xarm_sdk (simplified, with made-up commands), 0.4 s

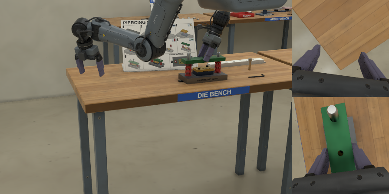R 469 -265 115, 13 41 -90, 96 -28 1, 56. L 558 318 116, 11 -22 -97, -88 -48 1, 94. Base. Camera -956 1050 566, 78 -53 -32, -56 -83 -1
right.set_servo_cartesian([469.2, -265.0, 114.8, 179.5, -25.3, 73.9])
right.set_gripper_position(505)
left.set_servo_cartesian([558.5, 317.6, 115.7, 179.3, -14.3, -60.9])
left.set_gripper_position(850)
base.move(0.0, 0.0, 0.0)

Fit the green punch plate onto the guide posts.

right.set_servo_cartesian([468.4, -265.6, 102.7, 179.8, -24.9, 73.9])
right.set_gripper_position(415)
left.set_servo_cartesian([558.7, 317.4, 115.8, 179.3, -14.3, -60.9])
base.move(0.0, 0.1, 0.0)
